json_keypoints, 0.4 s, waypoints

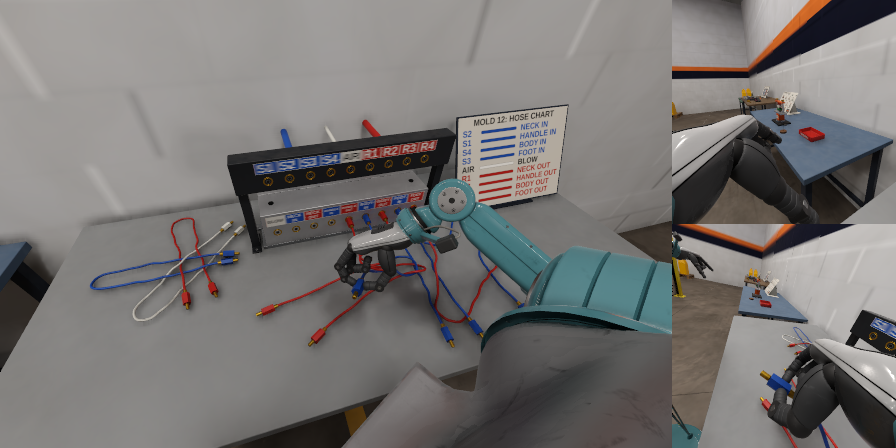R 304 -290 1015, -17 44 -88, 87 49 8, 4, tips 18 34 106, 18 59 108, 7 45 62. L 394 476 1065, 68 -21 -70, -52 -82 -25, 72, tips 15 12 123, 16 -106 124, 6 -44 74. Base. Head -42 42. Camera 106 -56 1449, 55 -50 -67, -67 -74 0
{"right": {"points": [324.2, -342.3, 1121.4, 293.8, -295.5, 1014.5, 314.5, -283.9, 1016.3], "thumb": [18.4, 33.7, 106.0], "index": [18.4, 59.4, 108.2], "middle": [6.7, 45.4, 62.2]}, "left": {"points": [312.8, 501.0, 1149.0, 370.4, 438.1, 1052.8, 418.0, 513.1, 1076.2], "thumb": [15.2, 12.3, 123.0], "index": [15.6, -105.5, 123.8], "middle": [6.1, -43.6, 74.0]}, "base": [0.0, 0.0, 0.000], "head": [-0.733, 0.735]}

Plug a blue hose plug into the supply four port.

{"right": {"points": [329.3, -344.4, 1205.8, 299.3, -297.1, 1099.3, 316.7, -287.3, 1100.6], "thumb": [20.3, 55.0, 92.0], "index": [23.2, 37.0, 91.6], "middle": [6.7, 45.6, 62.1]}, "left": {"points": [312.8, 501.5, 1148.5, 370.3, 438.6, 1052.3, 417.9, 513.6, 1075.7], "thumb": [15.2, 11.9, 123.1], "index": [15.8, -105.7, 124.2], "middle": [6.2, -43.6, 73.9]}, "base": [0.4, 0.7, 0.000], "head": [-0.732, 0.734]}
